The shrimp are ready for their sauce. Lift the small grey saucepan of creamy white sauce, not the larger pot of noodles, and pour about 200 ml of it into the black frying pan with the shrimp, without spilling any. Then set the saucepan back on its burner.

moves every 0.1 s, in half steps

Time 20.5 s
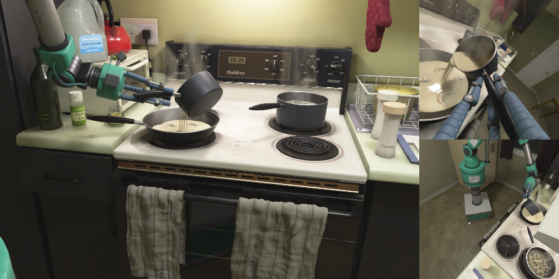C522 R469577519595529512531406485029e403453433

hold
hold
hold
hold
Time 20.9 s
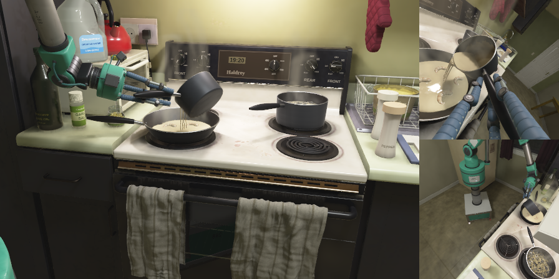C522 R469577519595529512531406485029e403453433

hold
hold
hold
R501496498506500501500
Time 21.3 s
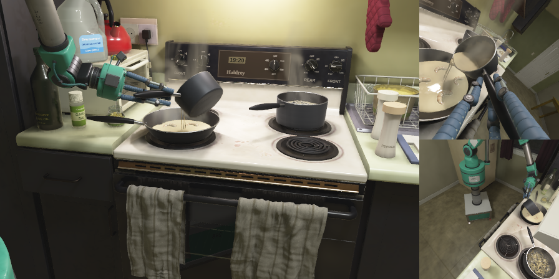C522 R469577519595529512531406485029e403453433

R503496495511500509500
R507496492516500517500
R510498492521500522500
R511498490525500524500
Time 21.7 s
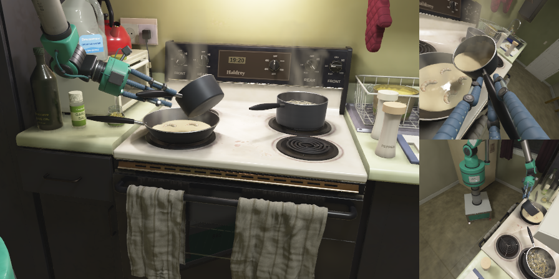C522 R470577518589542517545415474029e406446428

R511500490527500526500
R508504491526502527500
R506504494526502527500
R506504494525500524500
